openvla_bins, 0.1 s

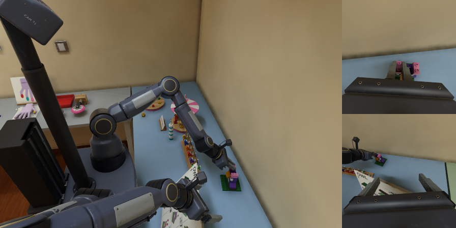R 118 286 692, 65 37 66, 42 55 -72, 110. L 316 266 1085, 72 56 40, -4 61 -79, 14. Base. Camera 987, -1 -79 -61

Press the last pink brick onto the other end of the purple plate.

128 128 128 128 128 128 255 128 128 128 128 128 128 66 128 128 128
